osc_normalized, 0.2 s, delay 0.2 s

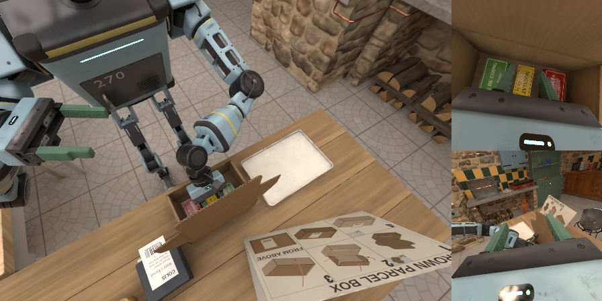R 454 -97 1219, 48 87 -12, 87 -48 10, 77. L 597 44 829, 64 -1 -77, -2 -100 0, 47. Camera 747 -5 1508, -42 24 -88, 53 85 -2

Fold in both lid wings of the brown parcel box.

[0.156, -0.054, -0.230, -0.083, 0.053, 0.050, 0.27, 0.013, 0.132, 0.176, -0.009, -0.026, -0.155, 0.27]
